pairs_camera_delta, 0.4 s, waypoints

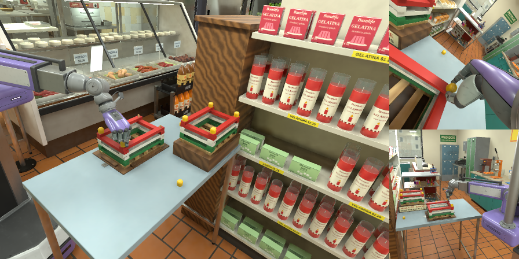R -280 51 910, -9 86 50, 79 37 -50, 5, tips 16 28 122, 16 64 123, 7 33 70, -9 29 65, -17 31 56. Base. Camera 656, 9 -86 -50

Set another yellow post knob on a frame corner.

position x=+1 y=-4 z=-2 grip=+11 thumb thumb_x=-1 thumb_y=-7 thumb_z=+0 index index_x=-1 index_y=+9 index_z=+1 middle middle_x=+0 middle_y=+1 middle_z=+5 ring ring_x=+0 ring_y=+0 ring_z=+4 little little_x=+0 little_y=+0 little_z=+5 | base forward=+0 left=+0 turn_left=+0.0
